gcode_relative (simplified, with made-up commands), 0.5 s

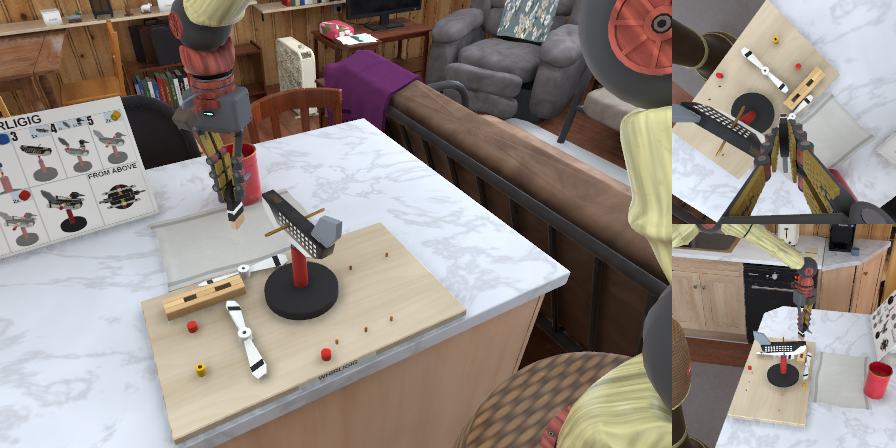R 705 110 255, -1 0 -100, 78 62 -1, 12. Base. Camera 31 328 692, 67 -43 -60, -55 -84 -2

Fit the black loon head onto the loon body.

G91 G1 X-1.1 Y-30.4 Z44.3 A-0.1 B0.1 C20.2 S0.0
